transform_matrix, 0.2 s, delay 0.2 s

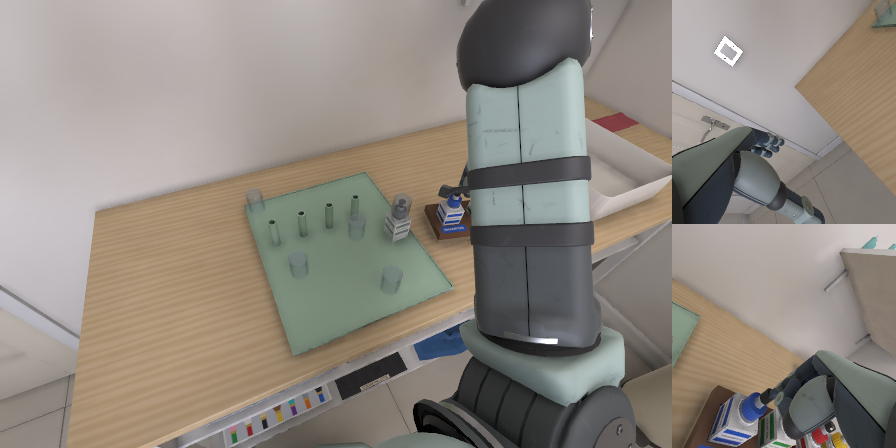R 401 -556 134, 28 -16 -95, 65 -69 31, 0, tips 18 37 68, 15 38 104, 5 37 63, -9 34 56. L 457 326 204, 0 0 -100, -100 0 0, 81, tips 13 10 103, 18 -89 104, 3 -89 105, -11 -90 102. Base. Head -33 48. Camera 119 -44 599, 56 -36 -75, -54 -84 0
right matrix: 0.704 0.654 0.277 0.401 0.705 -0.690 -0.161 -0.556 0.086 0.309 -0.947 0.134; gripper: 0.000; thumb: 0.018 0.037 0.068; index: 0.015 0.038 0.104; middle: 0.005 0.037 0.063; ring: -0.009 0.034 0.056
left matrix: 0.000 -1.000 -0.003 0.457 -1.000 0.000 0.000 0.326 0.000 0.003 -1.000 0.204; gripper: 0.081; thumb: 0.013 0.010 0.103; index: 0.018 -0.089 0.104; middle: 0.003 -0.089 0.105; ring: -0.011 -0.090 0.102
base: 0.000 0.000 0.000
head: -0.574 0.845

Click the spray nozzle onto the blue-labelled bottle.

right matrix: 0.703 0.655 0.276 0.403 0.706 -0.691 -0.159 -0.555 0.086 0.306 -0.948 0.134; index: 0.014 0.038 0.104
left matrix: 0.000 -1.000 -0.002 0.457 -1.000 0.000 0.000 0.326 0.000 0.002 -1.000 0.204
